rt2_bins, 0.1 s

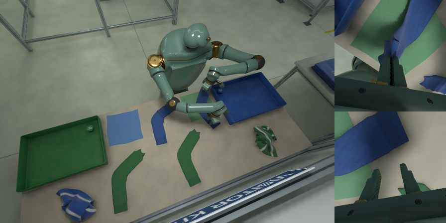R 548 34 76, -1 0 -100, 100 1 -1, 38. L 343 83 155, 0 0 -100, 46 -89 0, 3. Base. Camera 851 -451 1094, -42 19 -89, 34 94 4

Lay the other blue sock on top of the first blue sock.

0 128 138 123 128 128 138 167 128 128 128 128 128 128 247 128 128 128
